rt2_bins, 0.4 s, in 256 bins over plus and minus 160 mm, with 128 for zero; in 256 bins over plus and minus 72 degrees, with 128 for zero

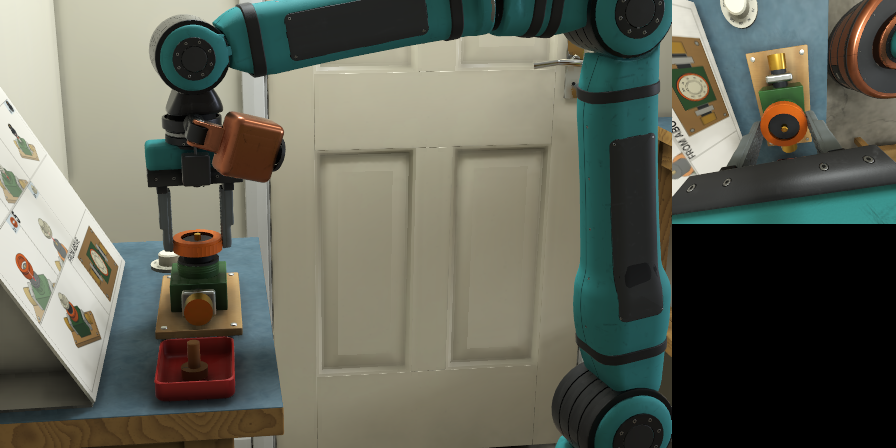R 601 256 970, 0 0 -100, -93 -37 0, 59. Camera 245 1360 1344, 16 -94 -30, -99 -16 0

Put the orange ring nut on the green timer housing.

0 128 128 121 128 128 128 142
